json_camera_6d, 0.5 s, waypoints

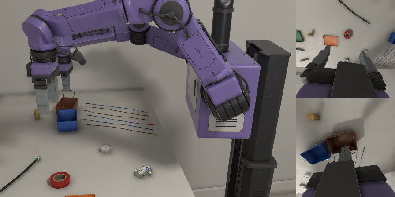R -371 -47 1530, -1 93 38, 4 -37 93, 1. L -279 10 944, -2 93 38, -2 -38 93, 94. Base. Camera 652, 2 -93 -38
{"right": {"position": [-0.371, -0.047, 1.530], "rotation": [-0.999, -0.028, 0.035, 0.043, -0.375, 0.926], "gripper": 0.001}, "left": {"position": [-0.279, 0.010, 0.944], "rotation": [-1.000, -0.012, -0.023, -0.017, -0.376, 0.926], "gripper": 0.094}, "base": [0.000, 0.000, 0.000]}

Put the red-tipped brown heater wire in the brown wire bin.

{"right": {"position": [-0.374, 0.044, 1.538], "rotation": [-0.999, -0.031, 0.033, 0.042, -0.375, 0.926], "gripper": 0.001}, "left": {"position": [-0.279, 0.011, 0.944], "rotation": [-1.000, -0.012, -0.022, -0.016, -0.376, 0.927], "gripper": 0.094}, "base": [0.000, 0.000, 0.000]}
